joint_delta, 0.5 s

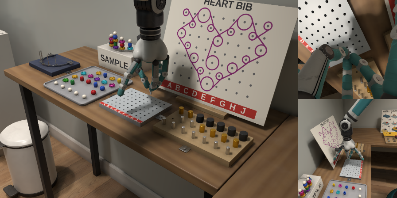R joints -3 53 84 -1 43 87, 671 30 881, 0 -1 -100, 12 -99 1, 6, tips 0 -11 146, 102 -33 138, 6 8 147, -6 9 147, -101 -33 138. Torso joints 756. Base. Camera 53 -538 1280, 64 60 -47, 68 -73 -1

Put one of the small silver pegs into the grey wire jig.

R413568397506533582494t500503499i500500500m498497498r503497498l500500500 B500500500
